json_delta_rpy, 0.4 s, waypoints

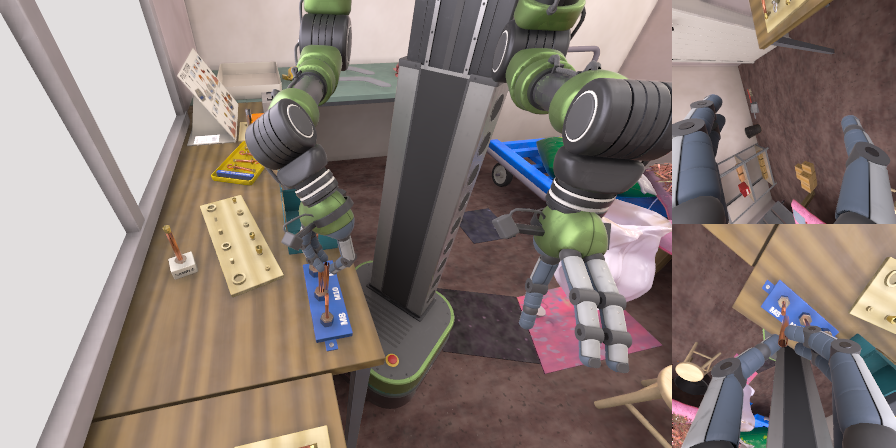R 419 69 186, -3 1 -100, 12 -99 -1, 7, tips 0 -10 146, 12 9 144, -12 19 146. L 380 389 272, 62 35 -71, -61 -35 -71, 126, tips 0 75 145, 12 -74 147, -12 -74 147. Base. Camera 697 317 601, -58 -49 -65, -65 76 1

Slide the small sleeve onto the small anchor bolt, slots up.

{"right": {"position": {"x": -0.2, "y": 2.8, "z": -10.8}, "rotation": {"roll": 0.6, "pitch": -0.1, "yaw": -0.1}, "grip": 0.00, "thumb": {"thumb_x": 0.0, "thumb_y": 4.5, "thumb_z": -1.5}, "index": {"index_x": 0.0, "index_y": -5.6, "index_z": -2.2}, "middle": {"middle_x": 0.0, "middle_y": -0.1, "middle_z": 0.0}}, "left": {"position": {"x": 0.0, "y": -0.5, "z": 0.2}}}
